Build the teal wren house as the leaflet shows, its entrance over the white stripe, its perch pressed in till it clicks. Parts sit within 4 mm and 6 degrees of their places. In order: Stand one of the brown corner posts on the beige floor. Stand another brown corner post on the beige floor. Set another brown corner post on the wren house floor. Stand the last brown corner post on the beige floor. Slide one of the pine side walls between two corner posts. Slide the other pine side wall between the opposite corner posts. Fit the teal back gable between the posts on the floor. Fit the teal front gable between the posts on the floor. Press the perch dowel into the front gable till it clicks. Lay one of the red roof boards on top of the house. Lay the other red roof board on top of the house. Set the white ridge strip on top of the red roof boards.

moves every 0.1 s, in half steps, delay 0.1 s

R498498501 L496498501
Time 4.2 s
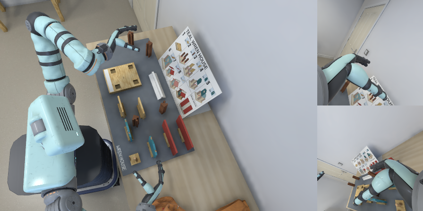C568 R506676260462500592586537536081t513490603i518589604m503590605e478726173 L493643375598516515515504401080t513510603i518411604m503411605e400650392

L496498506
L495502521498500507500
L491510547497500519500
R496496501 L490526573495504530500e485544545
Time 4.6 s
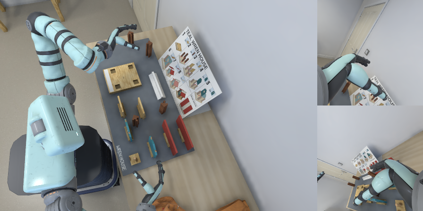C568 R506676260462500592586537536081t513490603i518589604m503590605e478727173 L493644378597520515514504401080t513510603i518411604m503411605e399651394

L496546588494514539500e488562556
L507568583493526548500e502578566
L525588557495544553500e526588565
L546602518500564554500e550592560
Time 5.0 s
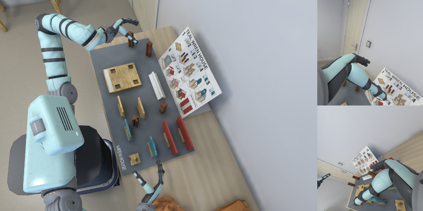C568 R506676261462500592586537536081t513490603i518589604m503590605e478726173 L493657395586550498497502400080t513510603i518411604m503411605e397665406

L561604476507580549500e574588546
L567596430514592542500e595576529
L565582397520596533500e607562514
L555558379523594521500e608538496
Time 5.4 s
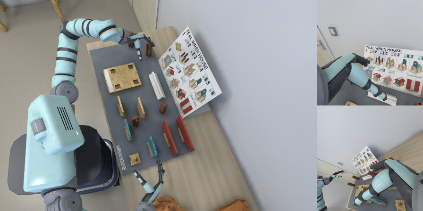C568 R506676261462500592586537535081t513490603i518589604m503590605e478727173 L506681385548578459438497422080t513510603i518411604m503410605e412684417

L542540382523584510500e594524487
Re500500500 L525526400521568505500e577510482
L511516429513546501500e552506484
L503506464506524500500e529506493
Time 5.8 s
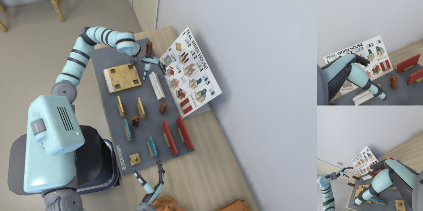C568 R506676260462500592586537536081t513490603i518589604m503590605e477726173 L514690361514589456405499468080t513510603i518411604m503410605e433689415

L501498491e510502498
L498498501
hold
hold
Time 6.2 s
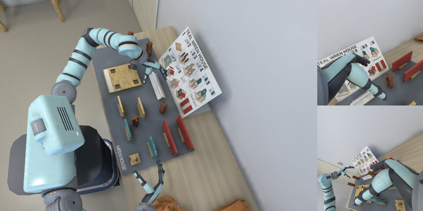C568 R506676261462500592586537536081t513490603i518589604m503590605e477726173 L515691358512589456403500475080t513510603i518411604m503410605e436689414

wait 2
L496494501
L494494500
L496496500
hold
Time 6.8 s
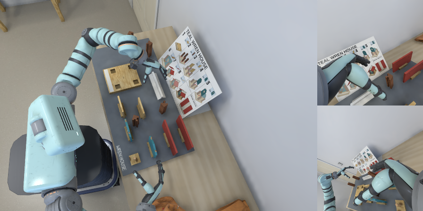C568 R506676261462500592586537536081t513490603i518589604m503590605e477726173 L514691359512589456403500475080t513510603i518411604m503410605e436689414

hold
R498500501494500496500t500501500i500499500m500499500
R501502502488500492500t500502501i500498501m500497500
R501504504481502490500t500505501i500497501m500498500
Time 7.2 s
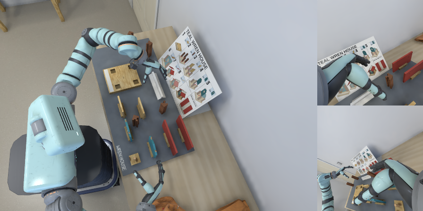C568 R506676261462502592586537535081t513490603i518589604m503589605e477725173 L514691359512589456403500475080t513510603i518411604m503410605e436689414

R501506504477502485500t500504501i500496501m500498500
R502508506472502483500t500504501i500497501
R503508507469502482500t500510502i500494502m500497501
R505508507469502482500t500502500i500497500m500495500
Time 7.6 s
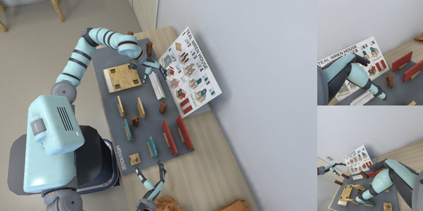C568 R507679262464525590591533527078t513495605i518584606m503587605e477717171 L514691359512589456403500474080t513510603i518411604m503410605e436689414

R504510505469504482500t500506501i500497501m500498500
R502510506471504481500t500518500i500490501m500494500
R502508506471502481500t500501499i500499499m500497500
R503508507469502482500t500497499i500502499m500496500
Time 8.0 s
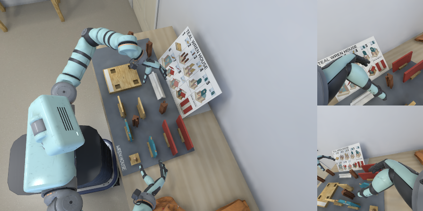C568 R509683263471550582595524518058t513508606i518576607m503581606e477705170 L514691359512589456403500474080t513510603i518411604m503410605e436689414

R503510507469502482500t500495499i500504498m500496500
R501510508468502480500i500499499m500495500
R501510508468502480500t500502500m500495500
R501510508471502481500t500503500i500496500m500495500
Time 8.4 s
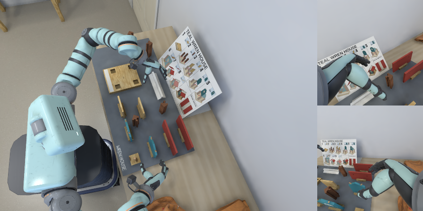C568 R510686264480569570598516513062t513504605i518578606m504577606e478695172 L514691359512589456403500474080t513510603i518411604m503410605e436689414

R503508507472502483500i500495500m500495500
R502508506474502484500i500495500
R500508506477502485500t500502500i500495500m500497500
R500506504483502490500t500503500
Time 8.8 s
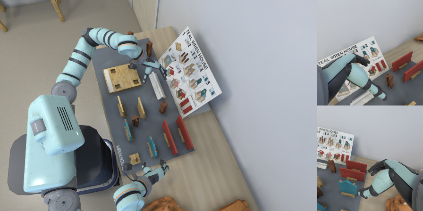C568 R512690266492585551599504509053t513506605i518572605m504571606e481688175 L514691359512589456403500474080t513510603i518411604m503410605e436689414

R499502503489502494500m500498500
R498500501494500496500t500512499i500492499m500495499
Rt500500499i500499500m500500499
Rt500498500i500502500m500502500
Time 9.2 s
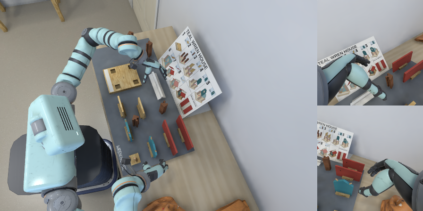C568 R512691266496589545600500508041t513513605i518566605m504567605e482685178 L514691359512589456403500475080t513510603i518411604m503410605e436689414

Rt500495500
hold
hold
R496496500
hold
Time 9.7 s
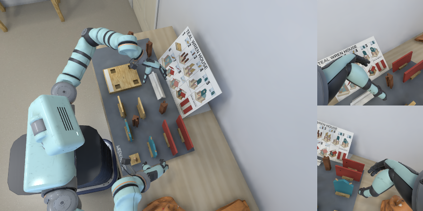C568 R512691266496589545600500508048t513509604i518570605m504570605e482685178 L514691359512589456403500474080t513510603i518411604m503410605e436689414

hold
R497496499
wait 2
B497503502
B489510509
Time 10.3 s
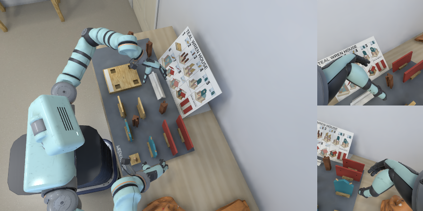C568 R512691266496589545600500509049t513509604i518570605m504570605e482685178 L514691359512589456403500474080t513510603i518411604m503410605e436689414

B478520518
B469529525
B463534530
B460536533
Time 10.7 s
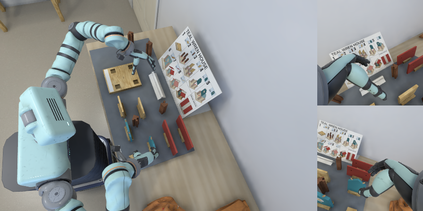C568 R500691281493589545599500515049t513509604i518570605m504570605e477685189 L497691374514589457405500469080t513510603i518411604m503410605e419689422

B462535531
B468529526
B477521519
B488511510
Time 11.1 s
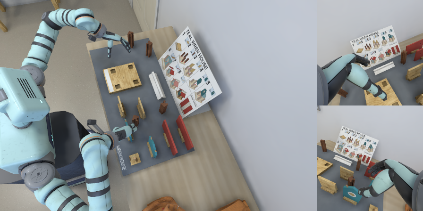C568 R481690303490589543597500523049t513509604i518570605m504570605e467685208 L469691395519589458408500460080t513510603i518411604m503410605e388689435

hold
hold
hold
hold
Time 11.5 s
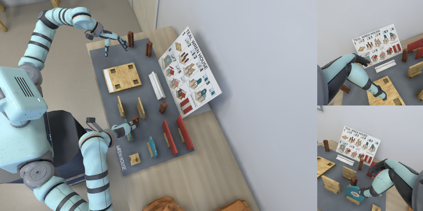C568 R481691304489589544597500524049t513509604i518570605m504570605e465685212 L468691395518589458409500459080t513510603i518411604m503410605e382689437

hold
hold
hold
hold
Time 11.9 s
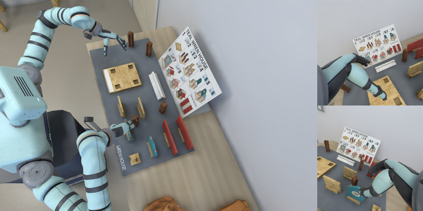C568 R479690304489589544597500524049t513509604i518570605m504570605e465685212 L467691396519589458409500459080t513510603i518411604m503410605e381689438

hold
L507504512499496498500t500499500i500501500m500501500
L516514528497492497500t500494501i500504501m500502500
L526526544493488494500t500499500i500501500
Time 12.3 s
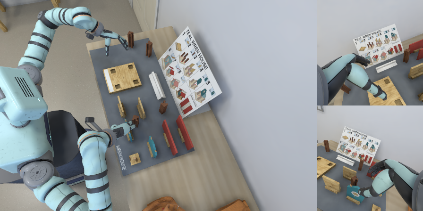C568 R480691304489589544597500524049t513509604i518570605m504570605e465685212 L469692398520589458409500458080t513509604i518412605m503411605e382689438

L537532554491482493500t500491502i500506502m500502501
L545538564491480493500t500482502i500512502m500506500
L546540568491478493500t500495500i500506500m500505500
L547542570492478490500i500501499
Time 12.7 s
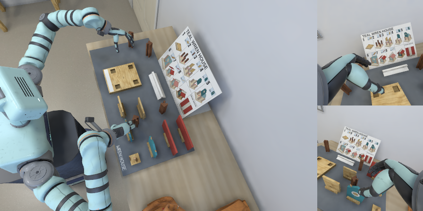C568 R480691304489589544597500524049t513509604i518570605m504570605e465685212 L478700411529584455416501446065t513497606i518422607m503416606e381695439

L550542571492478490500t500502499i500499499m500505500
L550542571490476491500i500503500
L549544569490476491500t500496500i500504500m500505500
L549544569492478490500t500496500i500504500m500505500
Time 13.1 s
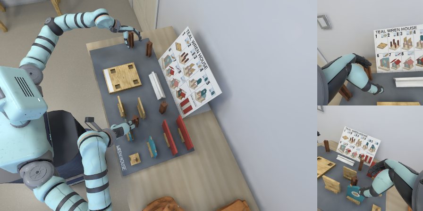C568 R480691304489589544597500524049t513509604i518570605m504570605e465685212 L490710427542579455426501433063t513498605i518423606m504421605e383702439

L546542568492478490500t500496500i500503500m500505500
L541536561492480490500t500496500i500504500m500505500
L534530549493482492500t500496500m500505500
L527522535496486495500i500504500m500504500
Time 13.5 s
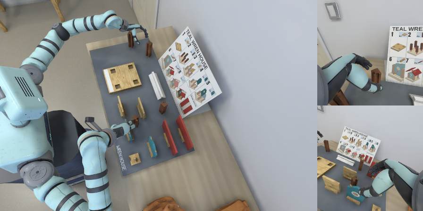C568 R480691304489589544597500524049t513509604i518570605m504570605e465685212 L500719441553573457437500423053t513493605i518427606m504427605e389709437

L518512523499490496500t500491500i500505500m500503500
L506504510t500499500i500501500
L500498500
Li500499500
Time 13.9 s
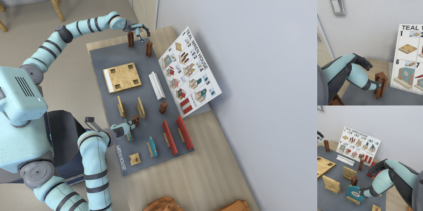C568 R480691304489589544597500524049t513509604i518570605m504570605e465685212 L503722446557571459441500419045t513488605i518431606m504430605e393711436

hold
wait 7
L497494497
L495494498497498499500
L495496498
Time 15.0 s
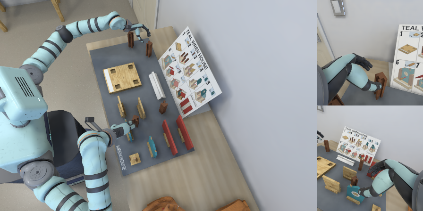C568 R480691304489589544597500524049t513509604i518570605m504570605e465685212 L503722446557571459441500419048t513491605i518430606m504430605e393711436

L497498497500500500500
hold
hold
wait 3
L507508491
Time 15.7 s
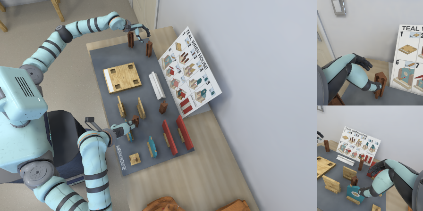C568 R480691304489589544597500524049t513509604i518570605m504570605e465685212 L503722446558570458442500419048t513491605i518430606m504430605e392711436

L519520484t500498500i500502500m500502500
L522526480502500499500t500496500
L522526480t500498500m500502500
L519522484t500498500i500502500e526522485
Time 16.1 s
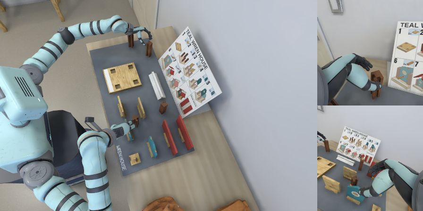C568 R480691304489589544597500524049t513509604i518570605m504570605e465685212 L506725444558570459442500419046t513490605i518431606m504431605e395714435

L514516486t500494499i500505499m500503499
L505508491t500499500i500501500m500501500
L501500497
Li500499500
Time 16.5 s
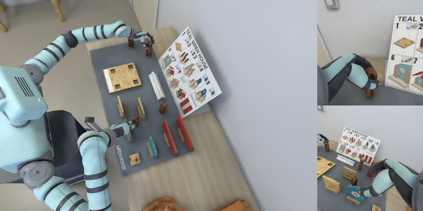C568 R480691304489589544597500524049t513509604i518570605m504570605e465685212 L510730440558571459442500419038t513485604i518435605m504434605e398717433

Lt500498500i500503500m500503500
Lt500495500i500505500m500505500
Li500505500m500505500
Lt500495500i500505500m500505500
Lt500496500i500505500m500505500
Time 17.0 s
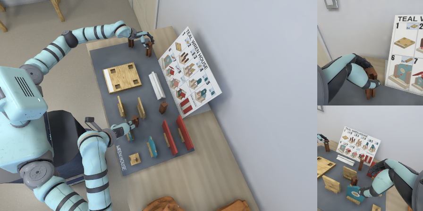C568 R480691304489589544597500524049t513509604i518570605m504570605e465685212 L511730441558571459442500419032t513483605i518438605m504438605e399717433

Lt500496500i500505500m500505500
Lt500496500i500506500m500505500
Lt500499500i500502500m500501500
Lt500494499i500503499m500501499
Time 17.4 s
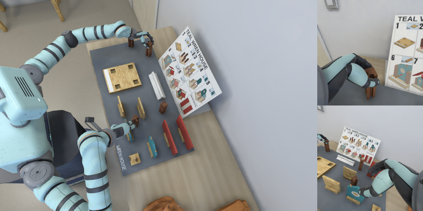C568 R480691304489589544597500524049t513509604i518570605m504570605e465685212 L511730441558571459442500419025t513481605i518443606m504443606e399717433

Lt500491498i500504499m500501499
Lt500490498i500505499m500503499
Li500506499m500504499
hold
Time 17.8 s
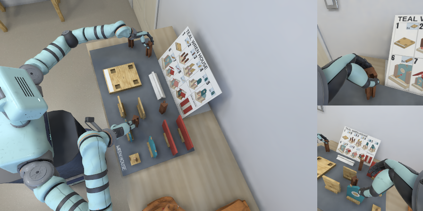C568 R480691304489589544597500524049t513509604i518570605m504570605e465685212 L511730441558571459442500419024t513479605i518443606m504442605e399717433

hold
L497478497
L494462490500502500500
L485466463500512504500
L478474433500522506500
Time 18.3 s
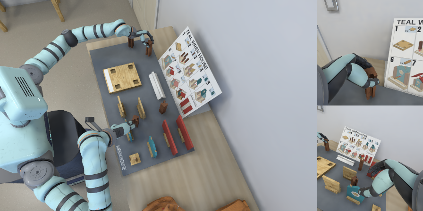C568 R480691304489589544597500524049t513509604i518570605m504570605e465685212 L510727440558571459441500419024t513480605i518443606m504443605e398715433

L474480418501528508500
L471482410501530508500
L469482407501532508500
L469480407502534510500
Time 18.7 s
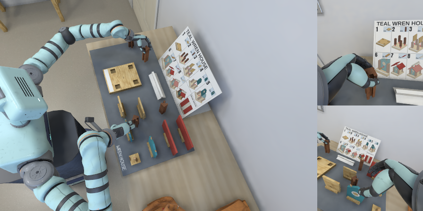C568 R480691304489589544597500524049t513509604i518570605m504570605e465685212 L505723423545574450427497431024t513480605i518443606m504443605e396712434

L469480405502534510500
L469482405499532509500
L470482409499532509500t502492498e522500489
L472486414501530508500
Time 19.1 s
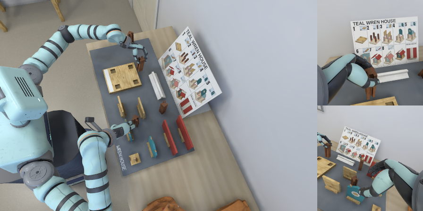C568 R480691304489589544597500524049t513509604i518570605m504570605e465685212 L498719402527577442413493450024t513480605i518443606m504443605e397709434

L479496431500524506500
L485510450500518504500
L490520474
L495524493
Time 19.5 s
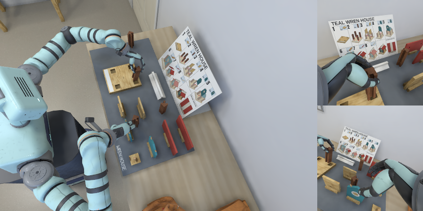C568 R480691304489589544597500524049t513509604i518570605m504570605e465685212 L493720387512578439406489467024t514480605i518443606m504443605e401709432

L497514499
hold
hold
hold
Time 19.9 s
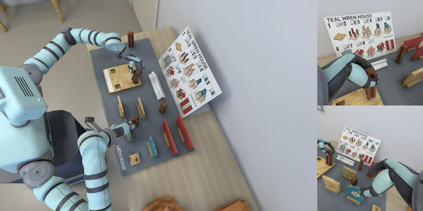C568 R480691304489589544597500524049t513509604i518570605m504570605e465685212 L493723386511578439406488468024t514480605i518443606m504443605e400711432

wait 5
L502500499502502499500
L504502500504502499500t500492498m500503499
L502500499502502499500
hold
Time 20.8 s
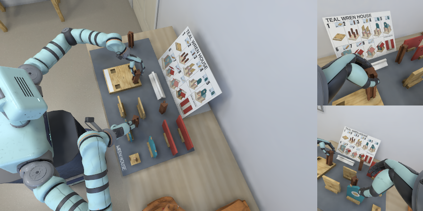C568 R480691304489589544597500524049t513509604i518570605m504570605e465685212 L494724386511579440406489468024t514480605i518443606m504443605e401711432

L501500497
L507504495
L509504494
L507504495
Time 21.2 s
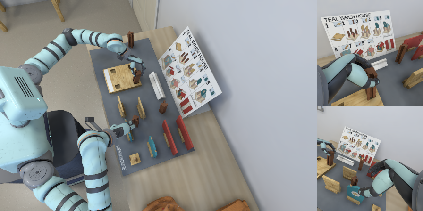C568 R480691304489589544597500524049t513509604i518570605m504570605e465685212 L495725385511579440406489469024t513480604i518444606m504443605e402712432

L494502500496500491500
L479502506493498481500
L472502511490498480500
L475502512491500482500
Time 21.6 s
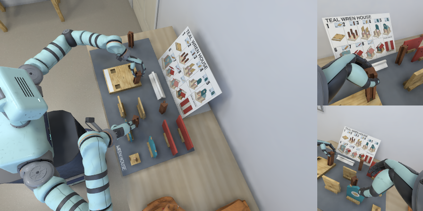C568 R480691304489589544597500524049t513509604i518570605m504570605e465685212 L494726386516576438405495469024t514480604i518444606m504443605e399715433

L486502508493500488500
L494500500
hold
hold
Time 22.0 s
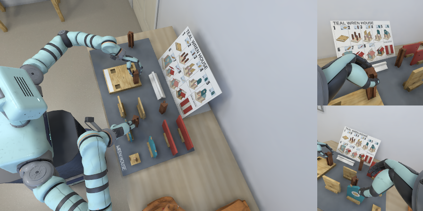C568 R480691304489589544597500524049t513509604i518570605m504570605e465685212 L491727387523571434405502468024t513480604i518444606m504443605e392719435

hold
hold
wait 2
L500498500
hold
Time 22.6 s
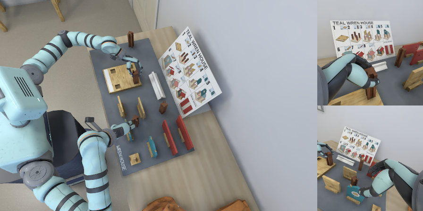C568 R480691304489589544597500524049t513509604i518570605m504570605e465685212 L491727387523571434405502468024t513480604i518444606m504443605e392719435

hold
hold
L497504499
L497508499
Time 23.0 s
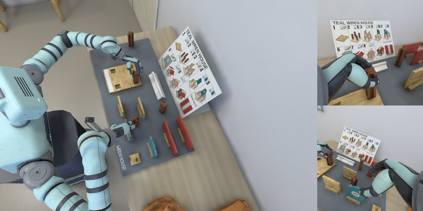C568 R480691304489589544597500524049t513509604i518570605m504570605e465685212 L491727387523571434405502468024t513480604i518444606m504443605e393719435

L497504499502498499500
L497500499
L497498499500500500500
hold
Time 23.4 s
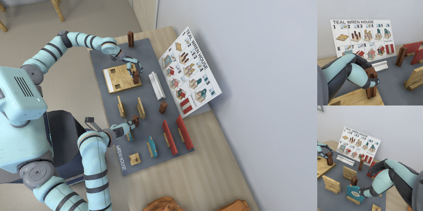C568 R480691304489589544597500524049t513509604i518570605m504570605e465685212 L491728387524572435405502468024t514480604i518444606m504443605e392720435

hold
Lt499494499i499505498m500502499
L497498499t500498500i500502500m500501500
Lt500501500i500499500m500499500
Lt500501500i500498500m500498500
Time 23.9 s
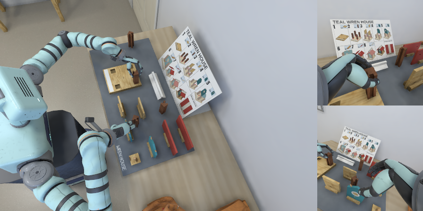C568 R480691304489589544597500524049t513509604i518570605m504570605e465685212 L491728387524572434405502468024t513481605i518444606m504443605e392720435

Lt500502500i500498500m500498500
Lt500502500i500497500m500497500
Lt500505500i500493500m500494500
Lt500503500
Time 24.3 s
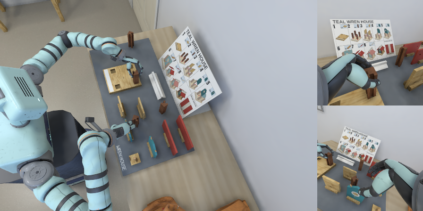C568 R480691304489589544597500524049t513509604i518570605m504570605e465685212 L491729387524572434405502468030t513483605i518440606m504440605e392720435

Li500496500
Lt499500500
hold
Li500501500
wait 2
L494484511t500502500i500499500m500499500
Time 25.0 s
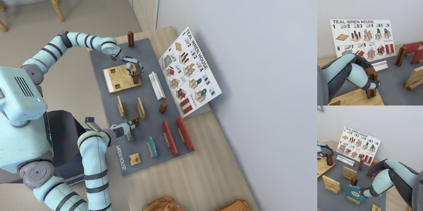C568 R480691304489589544597500524049t513509604i518570605m504570605e465685212 L491729387524572434405502468037t513485605i518436606m504436605e392720435

L489470526500498500500i500498500m500498500
L484462545500492500500t500503500i500497500m500497500
L479458562500486500500t500502500m500498500
L476462576500476500500t500503500i500497500m500497500
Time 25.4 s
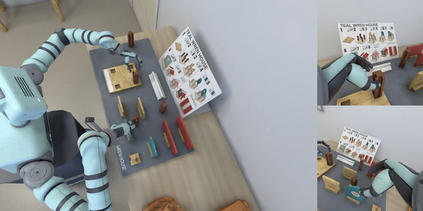C568 R480691304489589544597500524049t513509604i518570605m504570605e465685212 L489723395526572435407502464041t512488605i518434606m504433605e389717436

L476468587500468500500m500499500
L474476592498464501500t500502500i500498500m500498500e455482511
L475482594498464501500
L475488594500464500500
